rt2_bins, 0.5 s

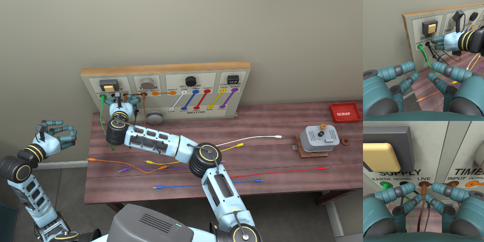R 622 122 1067, 88 0 -48, 0 -100 0, 25, tips 19 -21 109, 19 21 110, -19 9 130, -19 -8 129. L 472 293 1140, 79 -45 -42, -50 -87 -1, 25, tips 19 20 109, 19 -21 109, -19 -17 131, -19 16 131. Base. Camera 30 -68 1996, 46 -3 -89, -6 -100 0

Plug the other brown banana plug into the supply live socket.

0 134 128 129 128 127 128 198 128 128 128 128 128 128 128 135 134 128 122 134 126 128 129 128 128 128 197 128 128 128 128 128 128 128 128 128 128 128 128 127 128 128
